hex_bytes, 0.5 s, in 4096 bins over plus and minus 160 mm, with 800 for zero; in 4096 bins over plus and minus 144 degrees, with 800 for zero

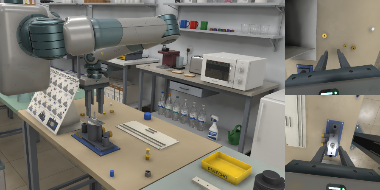R -200 435 1163, 0 100 0, -74 0 -68, 53. L -252 489 1486, 0 100 0, 57 0 82, 39. Base. Camera 590, 1 28 96, 100 -5 0

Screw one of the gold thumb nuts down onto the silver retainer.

BD967D6877FA7FF7FF733A417C68537FF8015BFB10800800800
